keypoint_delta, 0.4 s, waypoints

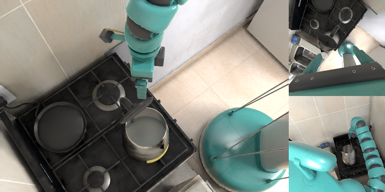R 1 684 299, 0 100 -7, 9 7 99, 100. Camera 1113, 0 94 34, 100 0 0

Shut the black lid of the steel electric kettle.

R478505528512458474475497359
